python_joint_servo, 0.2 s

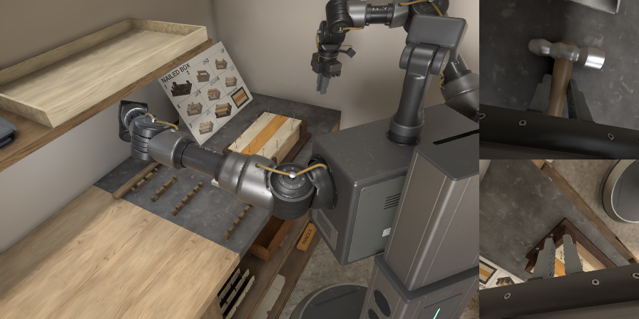R joints 127 10 -108 83 -77 34 67, 561 -86 1001, 8 6 -99, -99 -11 -9, 14. L joints 105 49 -124 51 -55 42 -127, 652 520 821, 28 -37 -88, -78 -63 1, 24. Torso joints 569. Base. Camera -435 490 1589, 76 -19 -62, -30 -95 -9
right.servo_j([2.209, 0.170, -1.892, 1.455, -1.351, 0.587, 1.163])
right.gripper.move(0.014)
left.servo_j([1.830, 0.854, -2.171, 0.887, -0.956, 0.732, -2.216])
left.gripper.move(0.024)
torso.move(0.569)
base.move(0.000, 0.000, 0.000)

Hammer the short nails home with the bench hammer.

right.servo_j([2.210, 0.174, -1.889, 1.463, -1.351, 0.584, 1.168])
left.servo_j([1.916, 0.868, -2.181, 0.931, -1.010, 0.720, -2.221])
left.gripper.move(0.000)
